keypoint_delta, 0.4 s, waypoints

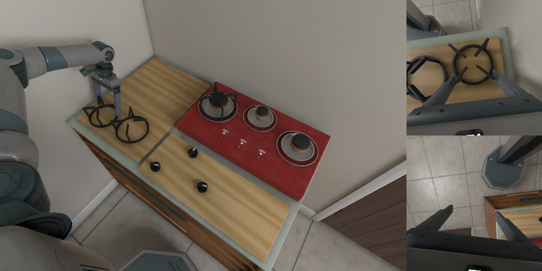R 266 530 -159, 0 100 -1, -64 0 77, 128. L -441 787 692, -18 95 -26, -83 0 56, 112. Base. Camera 827, 0 83 56, 100 0 0

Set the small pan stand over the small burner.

R500500500 L500501499499499500499500500 B500500500
